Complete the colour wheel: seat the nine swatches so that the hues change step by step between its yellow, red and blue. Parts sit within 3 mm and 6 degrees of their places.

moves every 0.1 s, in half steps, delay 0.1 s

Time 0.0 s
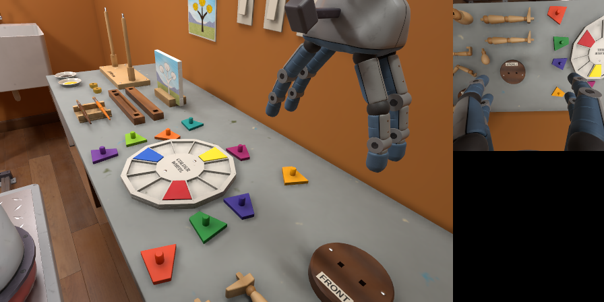C532 R532534322501600500442500582126t518426647i518574647m482574647r482426647e446437305

hold
R500504500
R501512502e501512502
R503524501e501524504
R503538501e501536504
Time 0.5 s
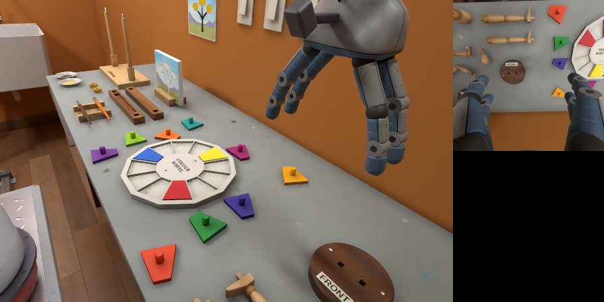C532 R532535323501600500442500582126t518426647i518574647m482574647r482426647e446438306

R500546500e501540504
R500554500e503542503
R500550500e503542503
R500546500e501542502
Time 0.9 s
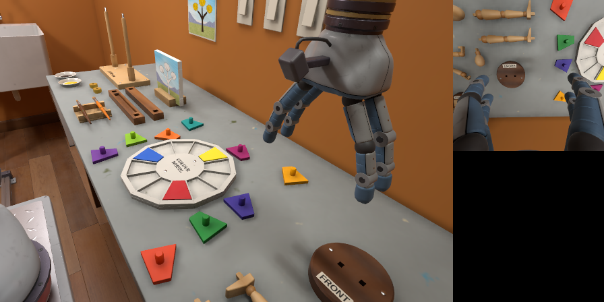C532 R533546323501600500442500582126t518426647i518574647m482574647r482426647e446446306

R498542501e499542503
R499542498e499542503
R499542498e499542503
R499544498e501542502
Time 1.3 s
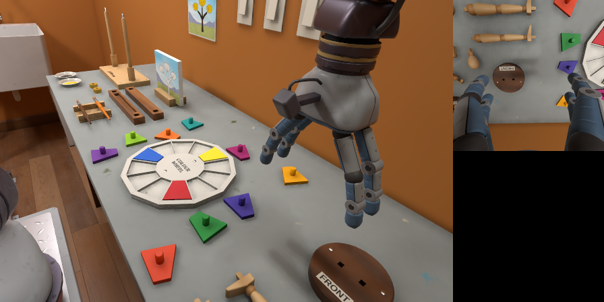C532 R533555322501600500442500582126t518426647i518574647m482574647r482426647e447455307

R498542501e501542502
R500542500e500542500
R500542500e500542500
R500542500e498542501
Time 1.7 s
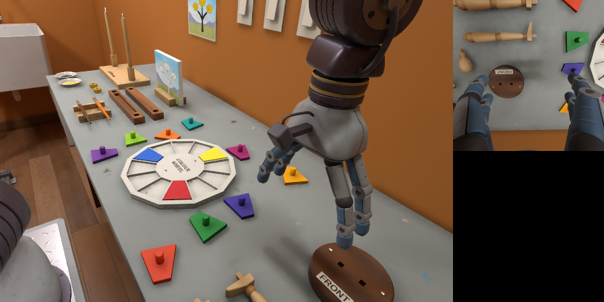C532 R532564322501600500442500582126t518426647i518574647m482574647r482426647e446463307

R500542500e498542501
R499542498e498542501
R499538498e497542499
R500530500e496542500
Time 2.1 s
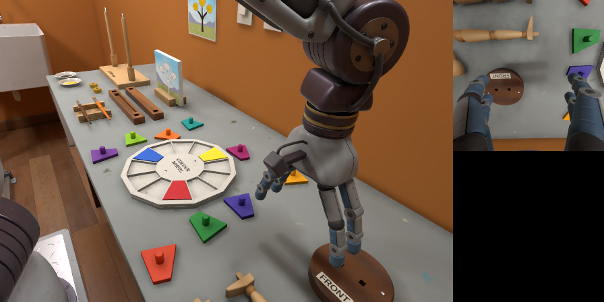C532 R532573322501600500442500582126t518426647i518574647m482574647r482426647e446472307

R501520502e496532500
hold
hold
hold
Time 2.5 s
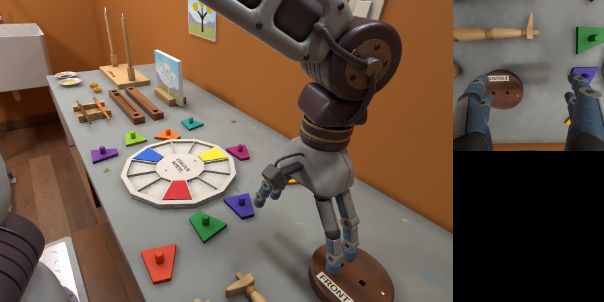C532 R532576322501600500442500582126t518426647i518574647m482574647r482426647e446479307

hold
hold
R494502502500504500500t500502500i500498500m500498500r500502500
R489500504500510500500t500506500i500494500m500494500r500506500
R482500509500518500500t500509500i500491500m500491500r500509500
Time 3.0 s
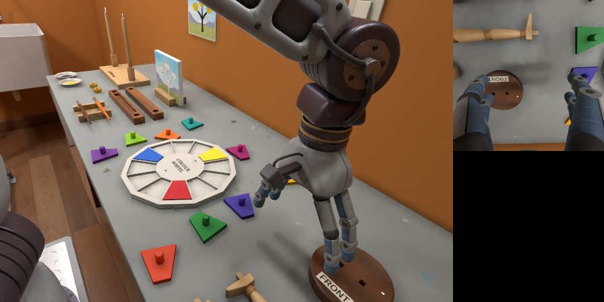C532 R532576323500600500444500583126t518428647i518572647m482572647r482428647e445478307

R476500511500526500500t500510500i500490500m500490500r500510500
R471500513500530500500t500509500i500490500m500490500r500510500
R470500516500532500500t500507500i500490500m500490500r500510500
R468500517500532500500t500506500i500489500m500489500r500511500
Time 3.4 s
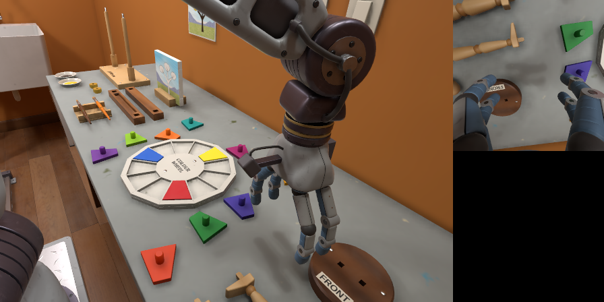C532 R526576325501600500460500592103t518440647i518560647m482560647r482440647e441478307

R467502515500532500500t500505500i500489500m500489500r500511500
R467500515500532500500t500506500i500489500m500489500r500511500
R467500515501534502500t500507500i500489500m500489500r500511500
R467500515501534502500t500508500i500489500m500489500r500511500
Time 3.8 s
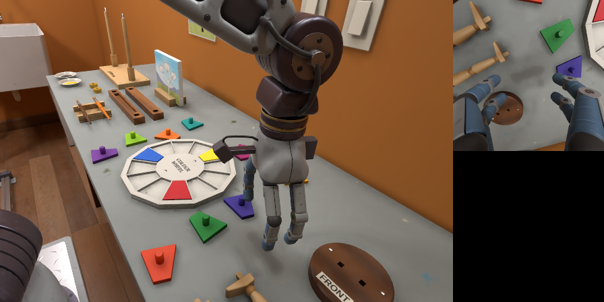C532 R520576328501600500483500599083t518447647i518546647m482546647r482454647e436477306

R467500515500532500500t500508500i500489500m500489500r500511500
R465500515500532500500t500509500i500489500m500489500r500511500
R465500515500532500500t500509500i500488500m500488500r500512500
R466500513500532500500t500509500i500488500m500488500r500512500
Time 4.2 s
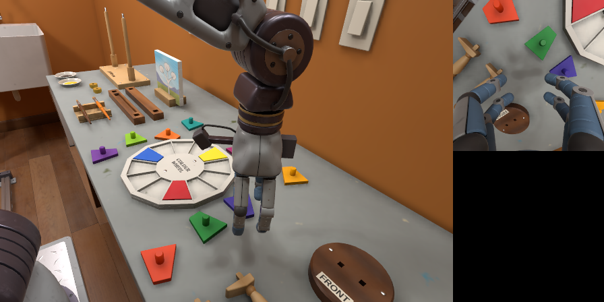C532 R512576332501600500507500600059t518458647i518533647m482533647r482467647e430476305

R464502513500532500500t500509500i500494500m500494500r500506500
R465508515501532502500t500510500i500494500m500494500r500506500
R465518515501532502500t500511500i500496500m500496500r500504500
R467528515500530500500t500506500
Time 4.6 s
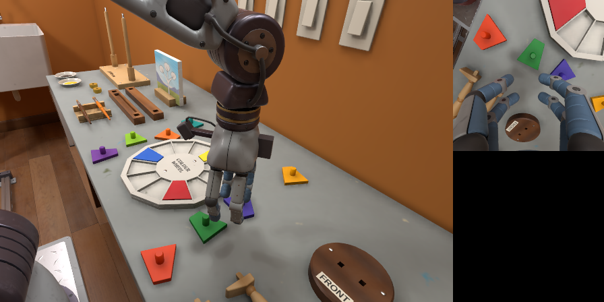C532 R505577335500600500530500595038t518470647i518524647m482524647r482476647e425476304

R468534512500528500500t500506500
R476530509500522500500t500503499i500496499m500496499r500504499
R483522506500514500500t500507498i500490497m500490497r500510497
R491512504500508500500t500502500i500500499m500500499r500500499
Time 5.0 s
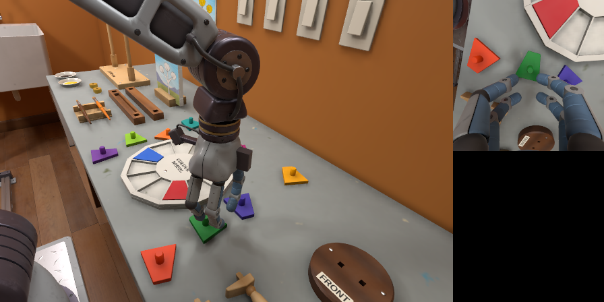C532 R499583337500600500547500588026t518477647i518520647m482520647r482480647e423476303

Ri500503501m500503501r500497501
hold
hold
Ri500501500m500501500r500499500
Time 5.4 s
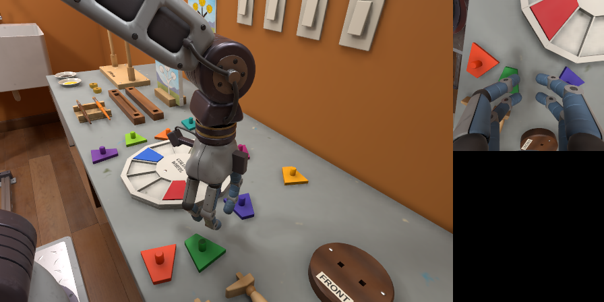C532 R499584337500600500549500587025t518479647i518520647m482520647r482480647e423476303

R501500497
R501500487500506500500
R500500472500512500500
R500500455500518500500
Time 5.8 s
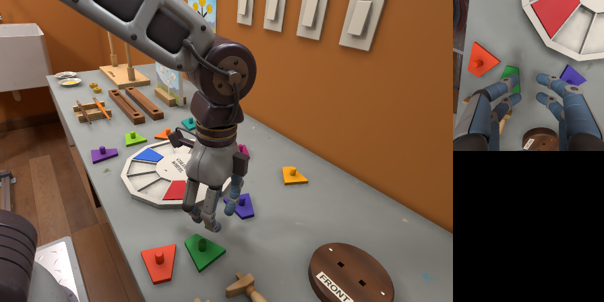C532 R499584335500600500552500586026t518479647i518521647m482521647r482479647e423476303

R501498446498522501500
R501498452497520499500
R499500468497514499500
R499500485
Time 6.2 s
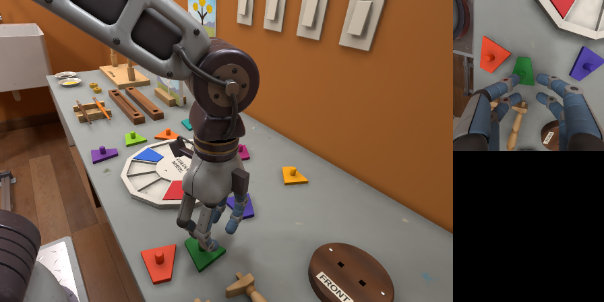C532 R499584326500600499563501578026t518479647i518521647m482521647r482479647e420476302

R500500496500502500500
hold
hold
R499500498500502500500
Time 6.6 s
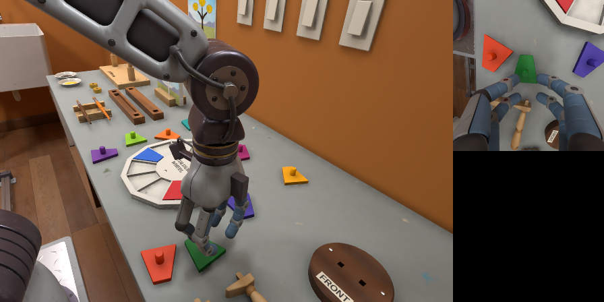C532 R499584324500600499564501577026t518479647i518521647m482521647r482479647e419476302

R499502496500506500500
R495506493500510500500
R495510491502512499500
R495510493502512499500
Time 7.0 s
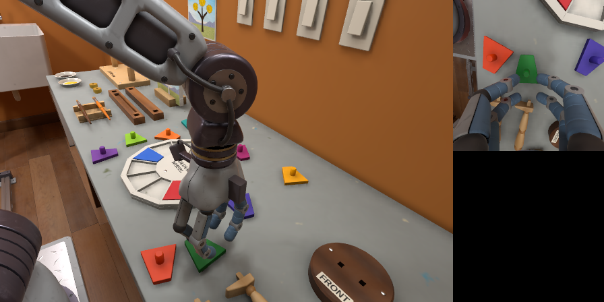C532 R498585323500600499568500573026t518479647i518521647m482521647r482479647e419476302

R498510494502508499500
R499506496500504500500
hold
hold
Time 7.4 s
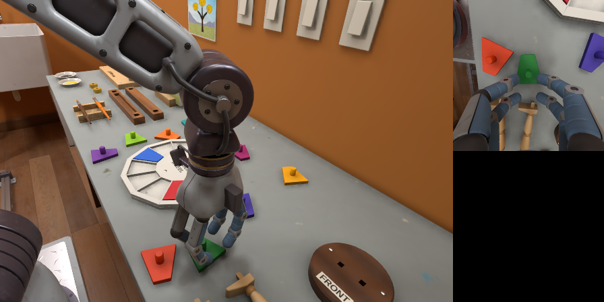C532 R498587322501600500572500570026t518479647i518521647m482521647r482479647e419476302

hold
R498514501
R498530501
R500530500
R500520500
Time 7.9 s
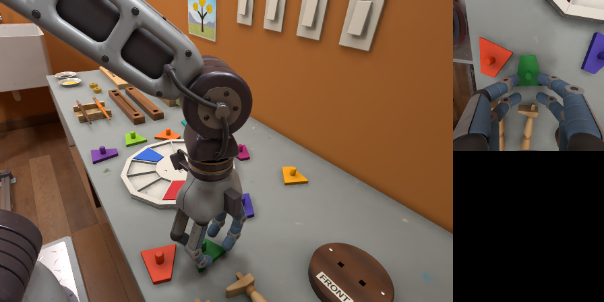C532 R498590322501600500572500570026t518479647i518521647m482521647r482479647e420476302

R500510500
hold
hold
hold
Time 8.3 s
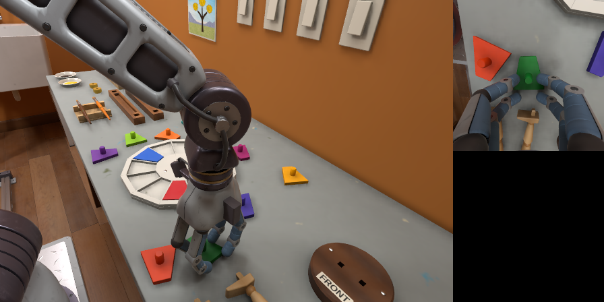C532 R498592322501600500572500570026t518479647i518521647m482521647r482479647e422476303

Rt500504500i500496500m500496500r500504500
Rt500508500i500493500m500493500r500507500
Rt500506500i500495500m500495500r500505500
Rt500506500i500495500m500495500r500505500
Rt500504500i500495500m500495500r500505500
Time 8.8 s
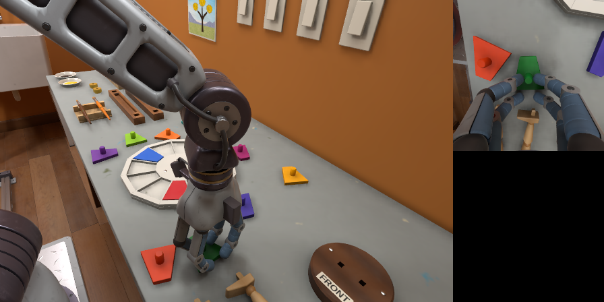C532 R498592322501600500572500570014t518486647i518516647m482516647r482484647e422476303

Rt500504498i500494498m500494498r500506498
Rt500509496i500487494m500488495r500512495
Rt500513493i500480490m500483491r500517491
R500494500t500513494m500486493r500514493
